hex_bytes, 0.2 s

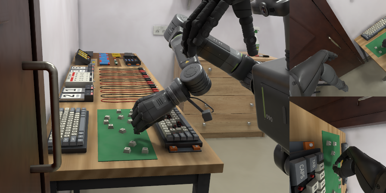R -3 353 833, -44 77 46, -72 0 -69, 0, tips 15 35 124, 16 55 125, 6 44 68, -10 42 60, -22 40 54. L 133 67 522, 0 100 0, 99 0 16, 96, tips 15 12 123, 21 -106 124, 4 -106 125, -13 -107 122, -28 -104 102. Base. Camera 387, 1 29 96, 100 -4 0

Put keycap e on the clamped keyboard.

8527FD8587FA7C9805FFF8008008008008008008008008008008008008008008007FA803801800800800000800800800800800800800800800800800800800800800800800800
